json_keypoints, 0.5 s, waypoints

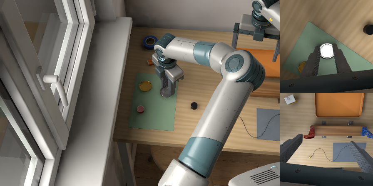R 696 91 217, 0 0 -100, 0 -100 0, 128. L 612 379 22, 0 0 -100, -63 -78 0, 33. Camera -337 124 1523, 51 20 -84, 27 -96 -7
{"right": {"points": [696.4, 91.1, 337.4, 696.2, 164.9, 217.2, 696.0, 16.9, 217.5]}, "left": {"points": [612.9, 378.9, 141.7, 595.6, 358.1, 21.8, 629.1, 399.4, 21.6]}}

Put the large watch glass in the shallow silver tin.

{"right": {"points": [696.2, 91.0, 337.4, 696.2, 165.0, 217.4, 696.0, 17.0, 217.4]}, "left": {"points": [611.6, 379.4, 141.1, 586.4, 347.6, 21.1, 637.9, 410.4, 21.1]}}
